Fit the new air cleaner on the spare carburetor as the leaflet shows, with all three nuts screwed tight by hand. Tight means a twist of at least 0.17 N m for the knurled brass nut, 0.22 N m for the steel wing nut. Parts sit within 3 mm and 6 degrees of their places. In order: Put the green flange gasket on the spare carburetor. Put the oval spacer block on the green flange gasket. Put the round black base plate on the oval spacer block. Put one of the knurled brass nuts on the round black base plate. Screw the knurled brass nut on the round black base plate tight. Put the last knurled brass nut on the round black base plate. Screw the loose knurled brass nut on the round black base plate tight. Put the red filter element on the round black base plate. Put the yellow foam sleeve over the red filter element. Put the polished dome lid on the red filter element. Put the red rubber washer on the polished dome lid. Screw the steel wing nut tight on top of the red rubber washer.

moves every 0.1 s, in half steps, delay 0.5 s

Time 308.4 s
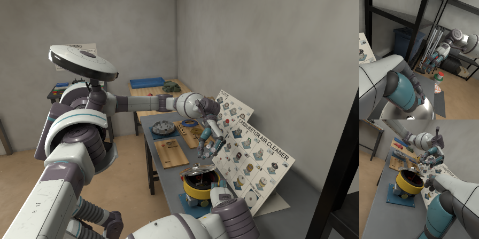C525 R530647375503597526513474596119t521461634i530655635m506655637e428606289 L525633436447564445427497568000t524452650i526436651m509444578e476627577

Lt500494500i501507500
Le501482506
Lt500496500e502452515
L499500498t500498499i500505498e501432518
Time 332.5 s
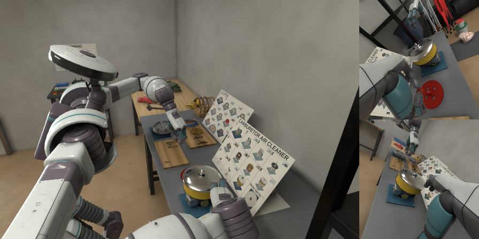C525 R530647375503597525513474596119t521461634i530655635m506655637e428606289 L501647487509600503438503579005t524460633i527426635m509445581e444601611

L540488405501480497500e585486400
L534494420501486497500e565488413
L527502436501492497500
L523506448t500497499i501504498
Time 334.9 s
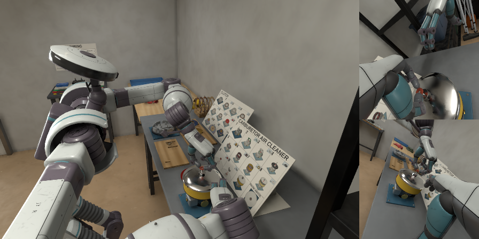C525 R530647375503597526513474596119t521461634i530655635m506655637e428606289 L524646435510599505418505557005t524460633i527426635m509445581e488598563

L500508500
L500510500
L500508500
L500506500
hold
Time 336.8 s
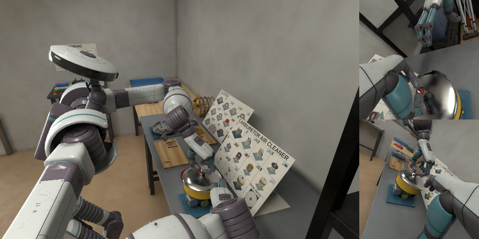C525 R530647375503597526513474596119t521461634i530655635m506655637e428606289 L524650435510599505418505557005t524460633i527426635m509445581e488601563

Lt500502500i500498500
Lt500503500i499496500m500501504
Lt500506500i499493500m500501507
Lt500505500m500501509
Lt500503500m500500507
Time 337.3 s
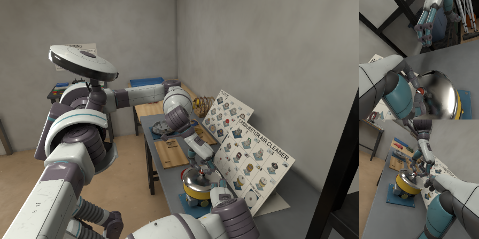C525 R530647375503597526513474596119t521461634i530655635m506655637e428606289 L524650435510599505418505557005t524461633i527425635m509445581e488601563

hold
L500498500i500499500m500499502
L500488500
L500476500m500500501
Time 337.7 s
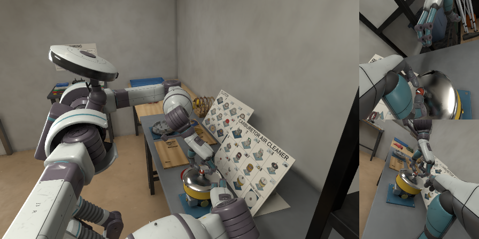C525 R530647375503597526513474596119t521461634i530655635m506655637e428606289 L524650435510599505418505557013t524466633i526419635m509446588e488601563

L498470504e498476504
L496468509
L496466514
L495468515
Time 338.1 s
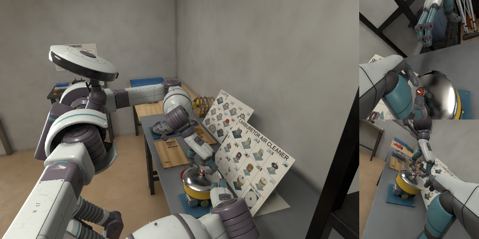C525 R530647375503597526513474596119t521461634i530655635m506655637e428606289 L524649435510599505418505557015t524467633i526417635m509446592e488600563

L497480511
hold
L502500499
hold
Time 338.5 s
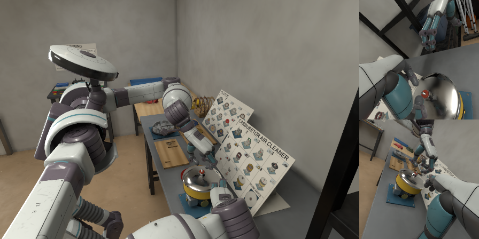C525 R530647375503597526513474596119t521461634i530655635m506655637e428606289 L524642437510599505418505557015t524467633i526417635m509446593e488596564

hold
hold
Lt500500501i499499502
Lt501508510i498489512
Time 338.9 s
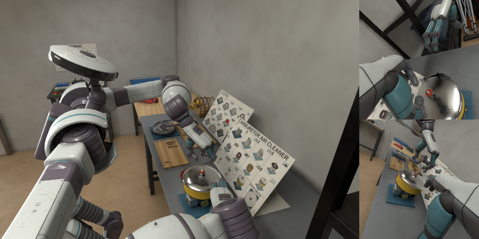C525 R530647375503597526513474596119t521461634i530655635m506655637e428606289 L523639438510599505418505557015t524467633i526417635m509446593e487594565

Lt501522519i496472519
Lt501535518i497461514
Lt498535509i498468505
Lt498524501i500485500
Lt497511498i500494499
Lt498506498
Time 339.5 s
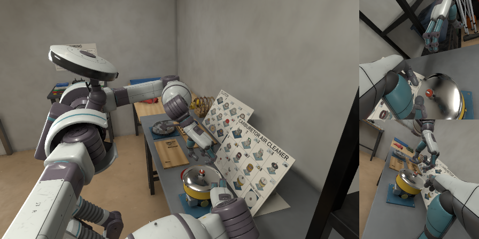C525 R530647375503597526513474596119t521461634i530655635m506655637e428606289 L523639438510599505418505557023t524471640i524410644m509446593e487594565

Lt499503499
hold
Li500499500
L499500503t500495501i500501500
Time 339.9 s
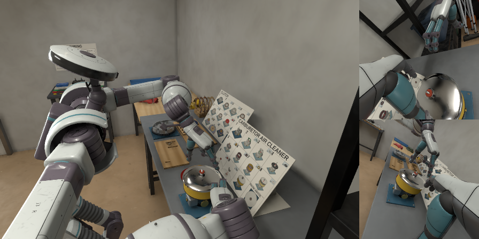C525 R530647375503597526513474596119t521461634i530655635m506655637e428606289 L523639438510599505418505557081t523510653i521372653m509446593e487594565

L489500525498504501500i500504501
L477498555499510503500t500495501i500505501e464508565
L468498581498516504500t500495500i500505500e443506589
L462498594496518505500t500493500i500503499e427512602
L460498599496518505500t500491500i500503498e417516604
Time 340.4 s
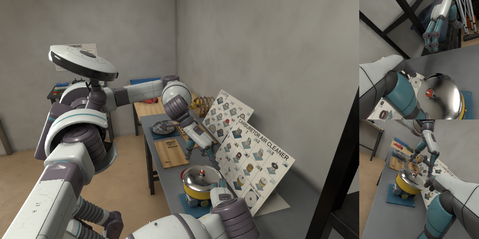C525 R530647375503597526513474596119t521461634i530655635m506655637e428606289 L523639438510599505418505557085t522514652i521371653m509446593e487594566

L459498598497518506500i500504498e410516601
L461498597497520506500t500493500i500506499e403514596
L462504598497520506500t500492500i500509500e397516590
L465508599497518506500t500490500i500510500
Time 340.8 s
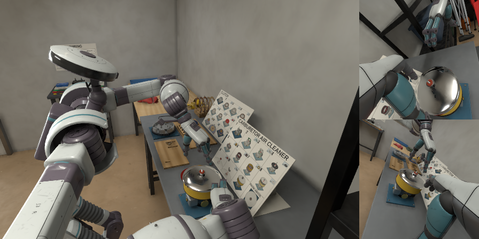C525 R530647375503597526513474596119t521461634i530655635m506655637e428606289 L518639450509600503423505564071t522506653i522384656m509446593e476596583

L466512601499518505500t500489500i500511500
L470520600499518505500t500489500i500511500
L473526597499518503500t499489500i500511500e391522559
L476532597498516501500t499490500i500511500e393518546
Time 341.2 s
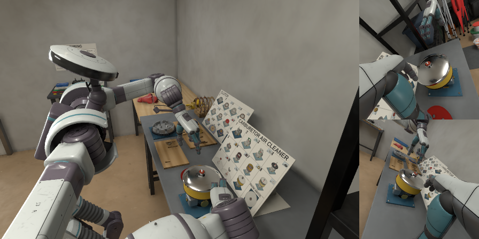C525 R530647375503597526513474596119t521461634i530655635m506655637e428606289 L509639471506600499433505574059t522497653i522389654m509446593e455600603

L477534596498516501500t500491500i501511500e394520541
L479538595498516501500t500491500i501511500e401520532
L482540596498516501500t500491500i501510500e409518523
L482538596501516502500t500490500i501510500e414514520
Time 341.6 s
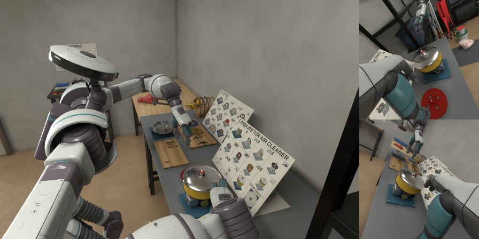C525 R530647375503597526513474596119t521461634i530655635m506655637e428606289 L502642492503600496443505582039t522484653i522403655m509446593e431605617

L479538595501516502500t500490500i500505500e420512514
L479538595500516500500t500489500i500505500e423510510
L481538594498516501500t500500499i500502500e427504510
L480540593498514501500t501491497i502513497m500500498e440500505
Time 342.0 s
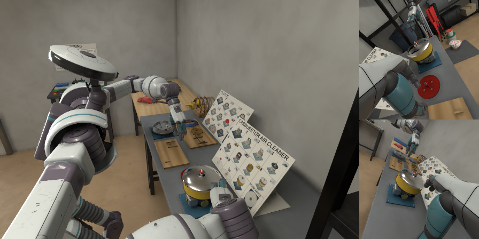C525 R530647375503597526513474596119t521461634i530655635m506655637e428606289 L496650513503600494454507588021t521473653i523416655m509446593e409610625

L480542590500514500500t500499500i500502500m500500501
L485548574501512502500m500500501
L489558553501506502500t499501502
L492560535t500498499i500503499
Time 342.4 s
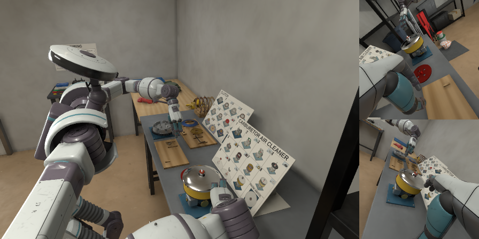C525 R530647375503597526513474596119t521461634i530655635m506655637e428606289 L492658534503600493465507593005t521461653i524424655m509446593e391611627

L493554525t502485496i503515495m500500497
L496534514t500499500i500499500m499500500
hold
L502500499t499505502m500500501
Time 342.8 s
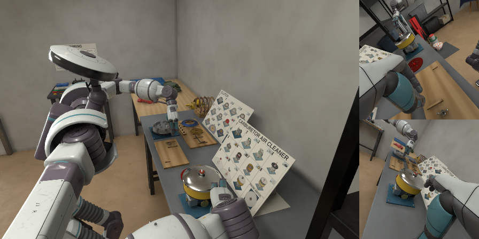C525 R530647375503597526513474596119t521461634i530655635m506655637e428606289 L487668551502600492474509596002t521459653i524428655m509446593e382613628

Lt500502501
hold
hold
L497512499
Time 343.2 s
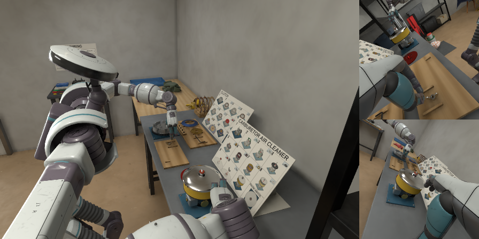C525 R530647375503597526513474596119t521461634i530655635m506655637e428606289 L486678556502600492474508596000t522453652i525432653m508446592e380615627

L495526499502502499500
L495528499
L497522499
L500518500
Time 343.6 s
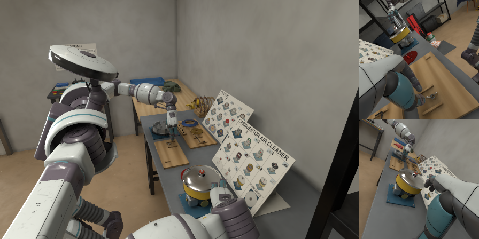C525 R530647375503597526513474596119t521461634i530655635m506655637e428606289 L486677555502600492474508596000t521457653i524427655m509446593e380615627

L500518500e504498500
L500516500
L500510500
hold
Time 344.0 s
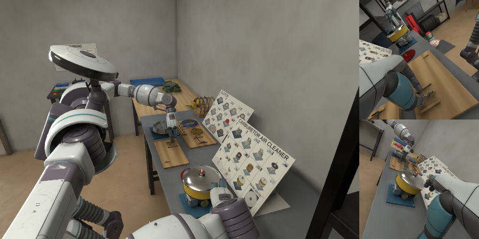C525 R530647375503597526513474596119t521461634i530655635m506655637e428606289 L485682555502600493475507596000t521457653i524427655m509446593e380616627

hold
hold
hold
L499502498t500497500
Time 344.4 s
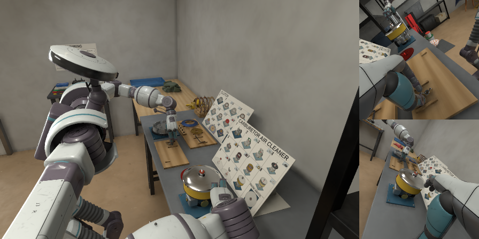C525 R530647375503597526513474596119t521461634i530655635m506655637e428606289 L485686555502600493475507596000t521457653i524427655m509446593e380616627

Lt500494500i500503501
Lt500494500
Lt500494500i500505500
L500500500t500496500i501507500
Lt500495498i501507498
Lt501490496i502511496m500500496
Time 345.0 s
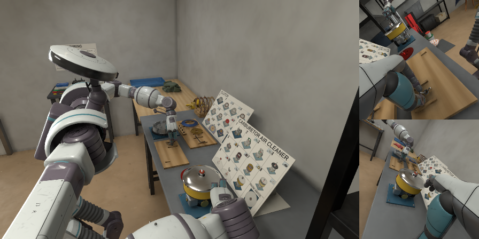C525 R530647375503597526513474596119t521461634i530655635m506655637e428606289 L485686555502600493475507596000t521456654i524427655m509446593e380616627

Lt502485494i503514494
Lm500500496
Li502514495m500500496
Lm500500496
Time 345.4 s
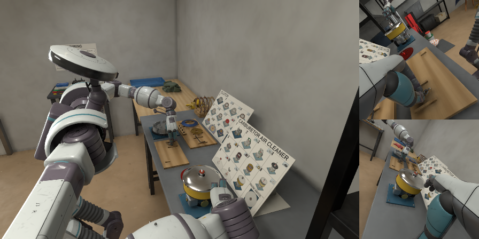C525 R530647375503597526513474596119t521461634i530655635m506655637e428606289 L485686555502600493475507596000t521451654i524431656m509446593e380616627

Lm500500496
L500492500m500500496
L500484500
L500478500m500500496
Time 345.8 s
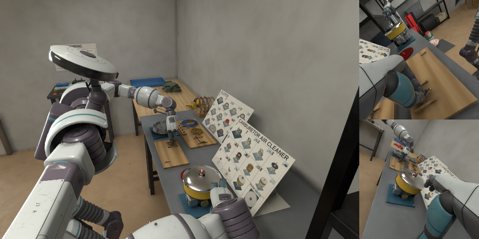C525 R530647375503597526513474596119t521461634i530655635m506655637e428606289 L485686555502600493475507596000t522450653i526432655m509446588e380616627

L500474500
L500464500
L500460500m500499498
L500474500
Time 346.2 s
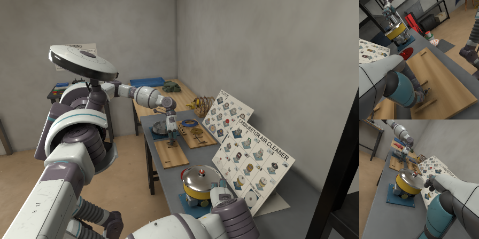C525 R530647375503597526513474596119t521461634i530655635m506655637e428606289 L485685555502600493475507596000t521450653i525432655m509446583e380616627

L500492500
hold
L500500500
L501496497
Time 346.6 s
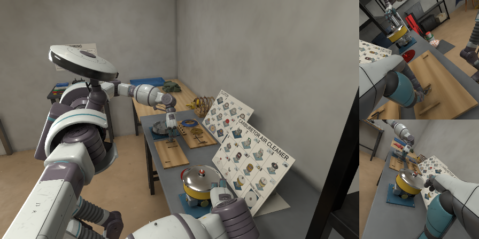C525 R530647375503597526513474596119t521461634i530655635m506655637e428606289 L485678555503600493475507596000t521450653i525432655m509446580e379614627

L505476481500496500500
L510454462500492500500
L514438448500490500500
L517430442500488500500e535482501
L519432438498488501500
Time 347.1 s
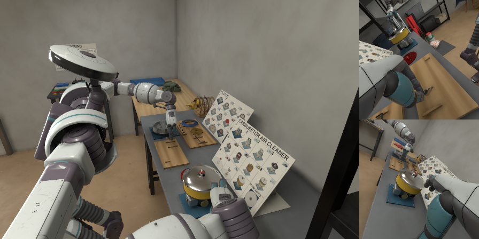C525 R530647375503597526513474596119t521461634i530655635m506655637e428606289 L485676555502600493475507596000t521450653i525432655m509444578e379614627

L523438431498486501500
L525448423500484500500
L527456415499480498500
L531464410497478499500e573490490
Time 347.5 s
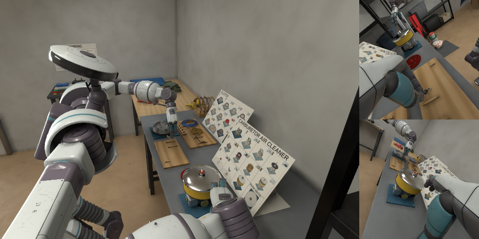C525 R530647375503597526513474596119t521461634i530655635m506655637e428606289 L488666546503600493469507595000t521450653i525432655m509445578e385612628

L533472405497478499500e583488487
L534478404497478499500e592490479
L534482404497478499500e597492472
L534480404499478498500e601490467
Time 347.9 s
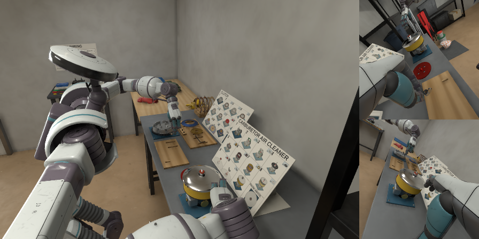C525 R530647375503597525513474596119t521461634i530655635m506655637e428607289 L493653531503600494458507591000t521450653i525432655m509445578e398610627

L534482404499478498500e604490460
L534482404499478498500e608488451
L534480404499478498500e609488444
L534480404497478499500e606486436
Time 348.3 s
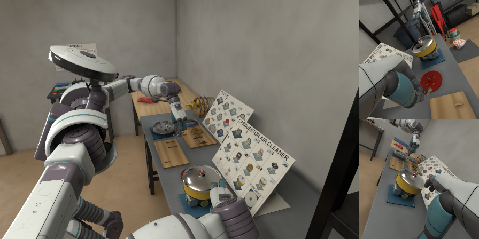C525 R530647375503597525513474596119t521461634i530655635m506655637e428606289 L501647510503600493443507582000t521450653i525432655m509445578e418607622

L536478403496476498500e603484431
L536480403499476498500e604482421
L534482404499478498500e599480415
L534484404499478498500
